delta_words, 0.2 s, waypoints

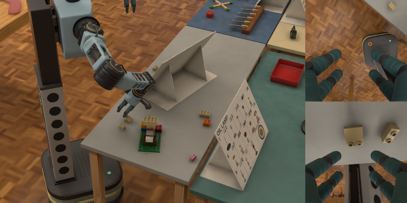R -116 1363 1700, -45 87 19, -47 -5 -88, 43, tips 18 -30 131, 19 30 131, -19 29 131, -19 -30 131. L -111 1117 2273, 0 100 1, 15 1 -99, 44, tips 18 30 131, 19 -30 131, -19 -30 131, -19 30 131. Base. Camera 1429, 1 61 79, 100 -1 0

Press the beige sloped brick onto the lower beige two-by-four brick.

R left 1 down 6 away 1 tipaway 3 ccw 4 open 1t500500500i500500500m500500500r500500500 L right 0 tipaway 0 open 1i500500500m500500500r500500500 B500500500
